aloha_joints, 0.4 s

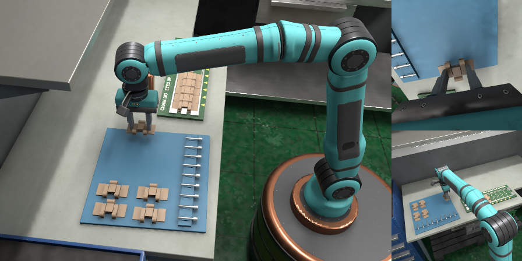R joints -1 11 88 1 83 99, 761 21 64, -4 1 -100, 99 -13 -4, 40. Camera 684 813 896, -7 -68 -73, -100 6 5
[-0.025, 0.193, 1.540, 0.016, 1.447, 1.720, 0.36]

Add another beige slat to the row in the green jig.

[0.137, 0.128, 1.622, -0.001, 1.478, 1.570, 0.27]
